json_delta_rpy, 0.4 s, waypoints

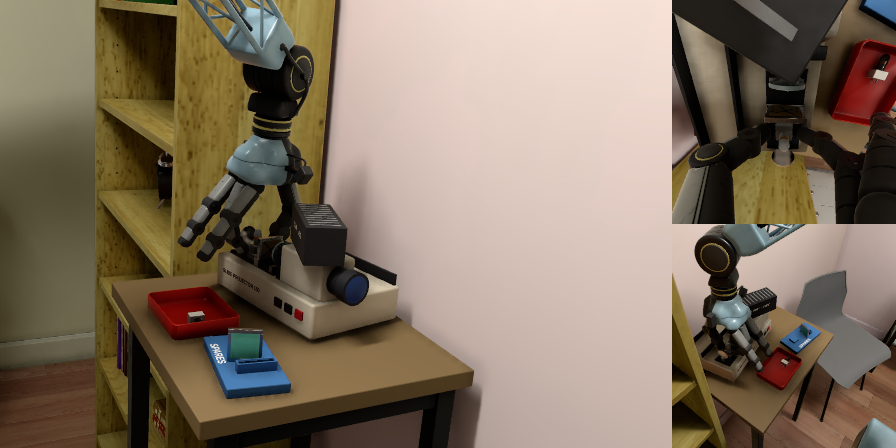R 570 -116 910, -3 7 -100, -97 -26 1, 35, tips 0 -30 176, 30 114 166, 0 28 178, -30 114 166. Camera 193 -1192 1261, 42 87 -27, 91 -41 9

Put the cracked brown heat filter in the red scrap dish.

{"arm": {"position": {"x": 4.7, "y": -15.7, "z": 36.6}, "grip": 0.37, "thumb": {"thumb_x": 0.0, "thumb_y": -11.3, "thumb_z": 0.1}, "index": {"index_x": 0.0, "index_y": 9.2, "index_z": -7.8}, "middle": {"middle_x": 0.0, "middle_y": 11.1, "middle_z": 0.0}, "ring": {"ring_x": 0.0, "ring_y": 9.2, "ring_z": -7.8}}}
